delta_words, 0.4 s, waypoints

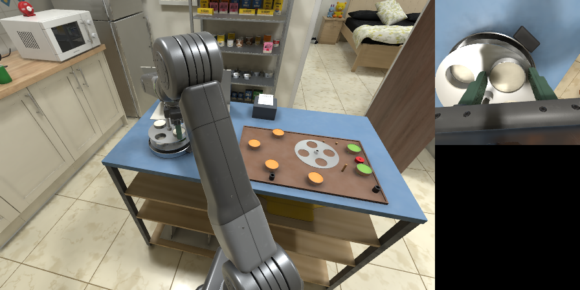R -161 517 679, 0 100 0, 22 0 -98, 63. Base. Camera 616, 0 66 75, 100 0 0

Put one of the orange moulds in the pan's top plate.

R right 45 up 35 B500500500
